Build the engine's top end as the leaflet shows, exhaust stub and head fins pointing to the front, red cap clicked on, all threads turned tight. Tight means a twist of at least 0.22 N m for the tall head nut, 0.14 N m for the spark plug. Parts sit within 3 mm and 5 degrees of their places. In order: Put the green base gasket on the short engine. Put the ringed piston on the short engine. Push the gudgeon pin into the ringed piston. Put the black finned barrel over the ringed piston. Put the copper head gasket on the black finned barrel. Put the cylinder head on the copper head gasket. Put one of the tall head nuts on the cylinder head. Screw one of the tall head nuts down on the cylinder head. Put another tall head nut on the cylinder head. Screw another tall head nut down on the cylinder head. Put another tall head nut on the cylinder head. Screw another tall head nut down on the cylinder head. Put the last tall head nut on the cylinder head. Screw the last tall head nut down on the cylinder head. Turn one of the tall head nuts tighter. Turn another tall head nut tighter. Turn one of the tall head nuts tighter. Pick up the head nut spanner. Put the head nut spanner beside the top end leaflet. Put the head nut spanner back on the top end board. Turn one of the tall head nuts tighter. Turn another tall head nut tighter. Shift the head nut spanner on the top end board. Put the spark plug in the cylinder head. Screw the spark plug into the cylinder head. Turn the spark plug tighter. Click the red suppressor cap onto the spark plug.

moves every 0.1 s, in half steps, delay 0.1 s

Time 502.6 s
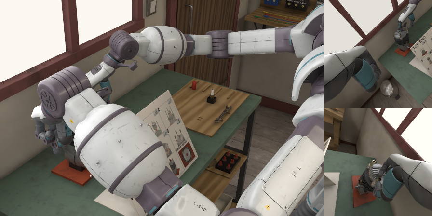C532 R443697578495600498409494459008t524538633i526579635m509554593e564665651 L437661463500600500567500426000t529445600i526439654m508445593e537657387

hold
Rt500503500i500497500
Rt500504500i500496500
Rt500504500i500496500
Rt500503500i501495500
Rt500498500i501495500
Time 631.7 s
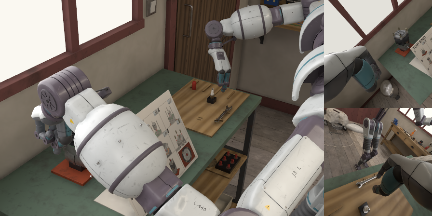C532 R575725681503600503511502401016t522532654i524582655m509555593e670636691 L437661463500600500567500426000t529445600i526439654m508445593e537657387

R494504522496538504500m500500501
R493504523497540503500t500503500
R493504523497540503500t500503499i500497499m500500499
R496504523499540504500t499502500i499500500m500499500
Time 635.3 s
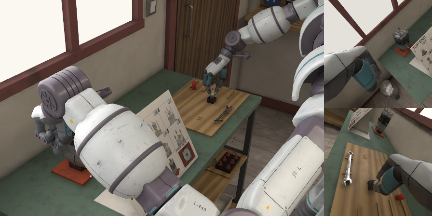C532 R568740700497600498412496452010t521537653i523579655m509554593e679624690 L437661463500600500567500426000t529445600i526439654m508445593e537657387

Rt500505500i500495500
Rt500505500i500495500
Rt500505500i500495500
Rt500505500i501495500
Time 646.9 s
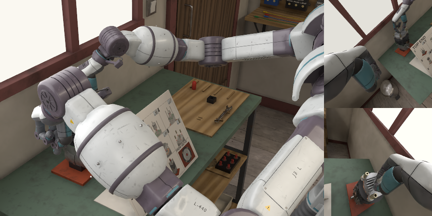C532 R433690573495600498404495474010t521539653i524582656m509554593e555668639 L437661462499600500567500426000t529445600i526439654m508445593e537657387

R469504526i499492499
R470502497500500500500i500495499
R478496477i500499500
R495498455
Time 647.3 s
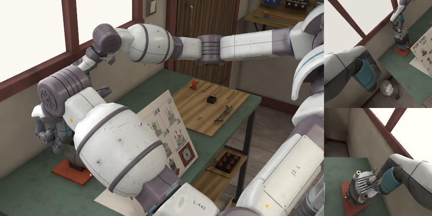C532 R428691578497600498403497475006t521539653i524576655m509554593e553666637 L437661463500600500567500426000t529445600i526439654m508445593e537657387

R510498444
R525502458t505503500i500501500e503506500
R533502476t510506500
R530504503t507507499
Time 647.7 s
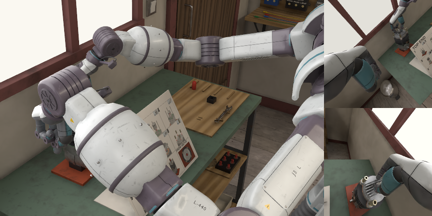C532 R431690570497600499403497474009t520536654i524577655m509554593e551666634 L437661463500600500567500426000t529445600i526439654m508445593e537657388

R522502523t502502500
R507502544t499500500
R490500556
R476504548
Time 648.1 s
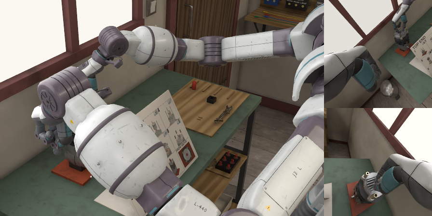C532 R434690573496600498404496474008t522540653i524582656m509554593e555667638 L437661462499600500567500426000t529445600i526439654m508445593e537657387

R467504527i499493499
R469502496i500495499
R476496479i500499500
R495498455
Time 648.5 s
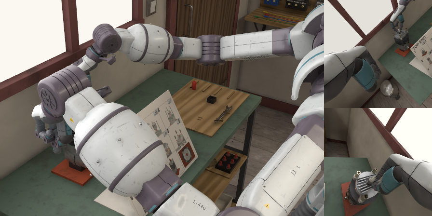C532 R428691578497600498403497475006t522539653i524576655m509554593e553665637 L437661463500600500567500426000t529445600i526439654m508445593e537657387

R512498444i500501500
R526502456t505502500i500501500e503506500
R533504476t511505500
R529504504t507505499
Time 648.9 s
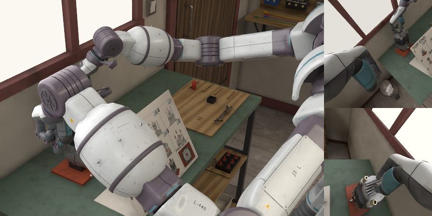C532 R431690569497600499403497474009t519537654i524577655m509554593e551666634 L437661463500600500567500426000t529445600i526439654m508445593e537657388

R522502523t501501500
R505502542
R490500553
R476504548t499500500
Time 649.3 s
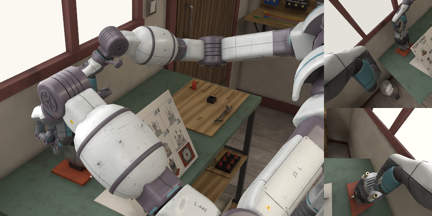C532 R434690572496600498404496474008t522539653i524579655m509554593e555667638 L437661462499600500567500426000t529445600i526439654m508445593e537657387

R468504530i499493499
R470502497
R478496477i500499500
R495500455
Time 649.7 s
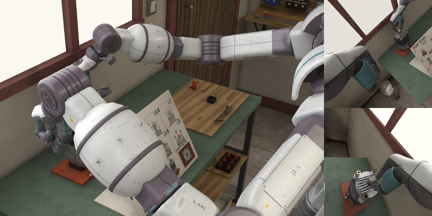C532 R428691578497600498403497475006t522539653i523577655m509554593e553665637 L437661463500600500567500426000t529445600i526439654m508445593e537657387

R510498444i500501500
R525502458
R531504474t510506500
R521502492t507506499e512504516
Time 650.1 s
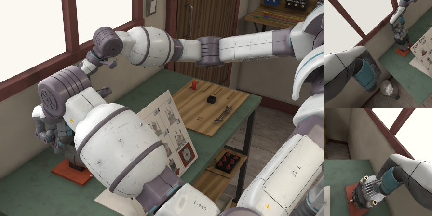C532 R430690570497600499403497474011t517535654i524577655m509554593e551666634 L437661463500600500567500426000t529445600i526439654m508445593e537657387

Rt502502500
R500498503t499500500
hold
hold
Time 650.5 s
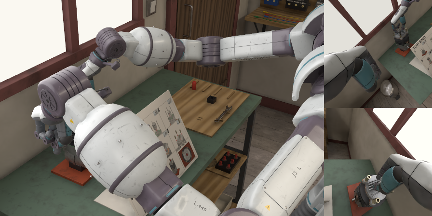C532 R432691569497600499403496475006t522539653i524577655m509554593e553666636 L437661463499600500567500426000t529445600i526439654m508445593e537657387

hold
R509502511
R515502522
R507502544
R492500554
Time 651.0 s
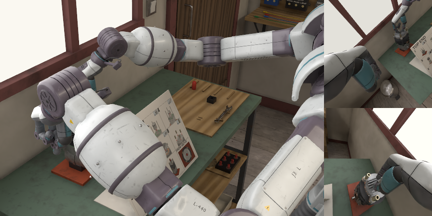C532 R433691570497600499403496475006t522539653i524577655m509554593e554667638 L437661462500600500567500426000t529445600i526439654m508445593e537657387

R476502548
R467504527i500492498
R469502496i500494499
R478498477i500499500
